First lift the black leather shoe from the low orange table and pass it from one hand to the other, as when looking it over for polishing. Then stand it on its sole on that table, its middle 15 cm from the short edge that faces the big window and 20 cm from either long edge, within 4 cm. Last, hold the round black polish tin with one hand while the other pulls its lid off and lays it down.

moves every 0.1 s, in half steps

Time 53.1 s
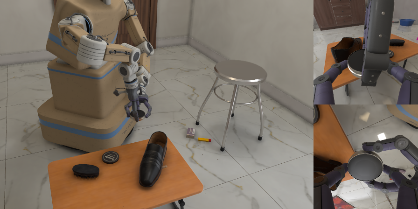C531 R481679526517599501500499600064t500459646i500539646e442587486 L482682528500526403400500500069t500544646i500458647e483645649

Lt500510500i500490500
Lt500513500i500486500
Lt500508500i500490500
Lt500502500
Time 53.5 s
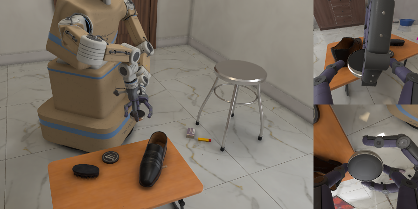C531 R481679526517599501500499600064t500459646i500539646e442587486 L482682528500526403400500501092t500555646i500446647e483645649

Li500499500
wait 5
R500496500
R500496498
R499496490 L501496504
R499494480 L499494510
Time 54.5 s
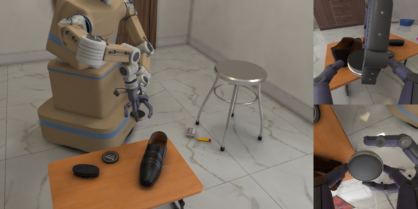C531 R481678526517599501500499600064t500459646i500539646e441587486 L482682528499526403400500501092t500555646i500446647e483645650

R499496464e472496485 L501492520
R497502448e462502483 L500490532
R494516438e455510479 L499486542
R494532434e460516483 L498484547
